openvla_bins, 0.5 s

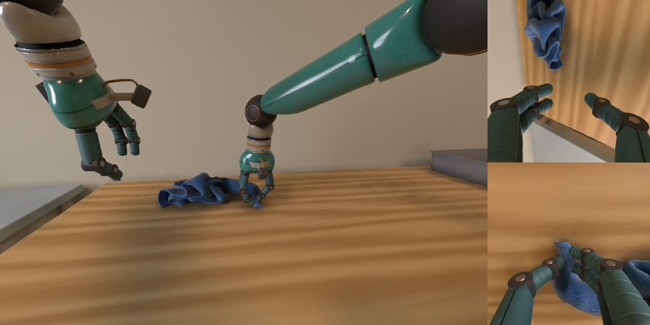R 29 99 481, -4 91 42, -99 3 -15, 2, tips 0 -12 147, 12 7 148, -12 6 148. L -221 -5 310, -7 71 70, 13 71 -70, 44, tips 0 31 146, 12 -30 147, -12 -30 147. Base. Head -9 17. Camera 263, 0 -95 -30

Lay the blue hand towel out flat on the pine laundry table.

126 102 117 135 118 122 0 128 128 128 128 128 128 128 128 128 128 128 128 128 128 128 90 128 128 128 128 128 128 128 128 128 128 128 128 128 128
